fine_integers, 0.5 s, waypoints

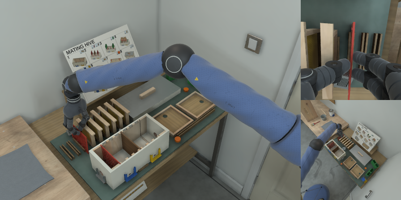R 653 -1046 136, 7 2 -100, 97 24 8, 1, tips 0 -12 177, 15 11 179, -15 12 178. Base. Camera 818 -18 1189, -36 -65 -66, -87 49 -1
65277,-104557,13614,19061,24344,918,109,0,-1221,17653,1517,1109,17888,-1517,1166,17804,0,0,0

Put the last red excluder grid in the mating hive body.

65238,-104672,14328,19063,24346,918,0,0,232,17009,1517,-212,17320,-1517,-6,17314,-17,7,-2
